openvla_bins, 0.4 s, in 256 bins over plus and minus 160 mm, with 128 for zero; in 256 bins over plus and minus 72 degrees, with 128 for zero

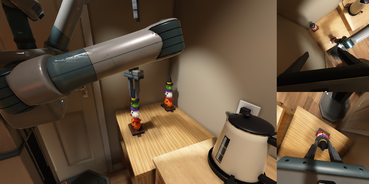R -25 22 779, 3 93 38, -67 -26 69, 44. L -8 -471 794, 10 92 37, -9 38 -92, 128. Base. Camera 577, -3 -92 -38

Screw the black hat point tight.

128 128 128 128 132 130 57 128 128 128 128 128 128 255 128 128 128
